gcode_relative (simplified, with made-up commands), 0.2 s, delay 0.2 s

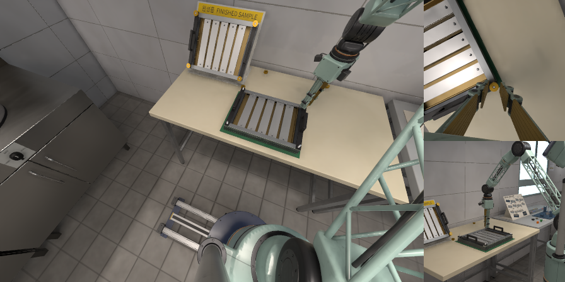R 763 -5 75, 0 0 -100, 83 -56 0, 34. Base. Camera 42 236 634, 47 20 -86, 39 -92 0

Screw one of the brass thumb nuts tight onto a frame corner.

G91 G1 X0.0 Y0.0 Z0.0 A0.0 B0.0 C0.0 S16.4
